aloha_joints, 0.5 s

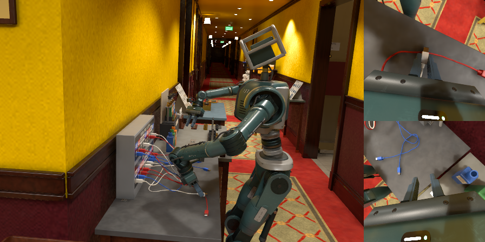R joints 98 89 -108 110 112 -55 -49, 417 -347 192, 29 49 -82, 87 -50 0, 29. L joints 53 58 -82 95 93 -90 -134, 312 299 20, -53 -11 -84, -21 98 0, 15. Torso joints 442. Base. Camera 283 1740 645, 9 -98 -20, -99 -10 4
[0.926, 1.017, -1.427, 1.650, 1.624, -1.577, -2.331, 0.14, 1.710, 1.554, -1.889, 1.922, 1.963, -0.955, -0.858, 0.26, 0.442, 0.000, 0.000, 0.000]

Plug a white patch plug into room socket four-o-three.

[1.003, 1.057, -1.430, 1.689, 1.694, -1.624, -2.283, 0.00, 1.710, 1.555, -1.888, 1.922, 1.962, -0.956, -0.857, 0.26, 0.442, 0.000, 0.000, 0.000]
